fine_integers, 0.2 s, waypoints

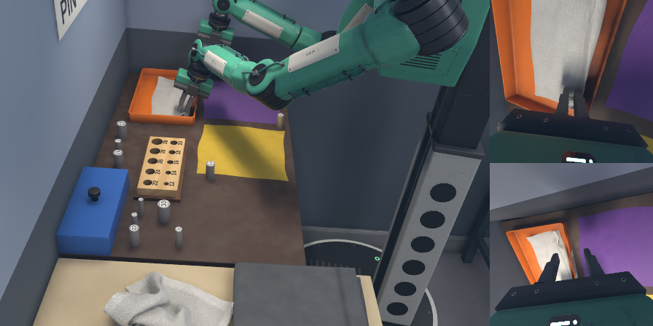R 617 -327 114, 21 4 -98, -96 -18 -21, 50. L 650 -144 23, 32 6 -95, -93 -18 -32, 10. Base. Camera 272 1252 899, 9 -80 -60, -98 -18 8
61724,-32686,11391,-22853,19016,-2067,4951,65023,-14357,2327,-22146,18364,-3057,1011,0,0,0

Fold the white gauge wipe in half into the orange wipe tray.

61655,-32714,11419,-22902,19055,-1993,4951,64869,-14306,3313,-22164,18371,-3025,1574,-13,7,-5
